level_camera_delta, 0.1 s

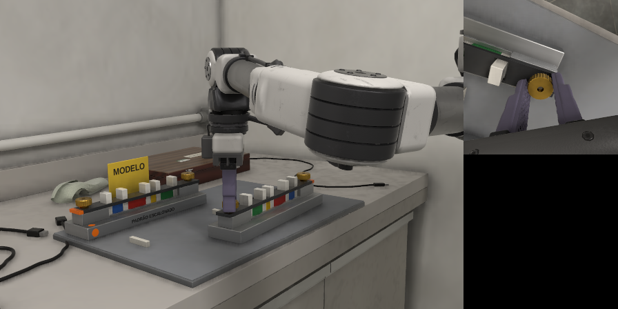R -8 240 887, -1 100 0, -5 0 -100, 26. Camera 317, 0 18 98, 100 2 0

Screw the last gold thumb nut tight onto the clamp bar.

R500500500500502500515
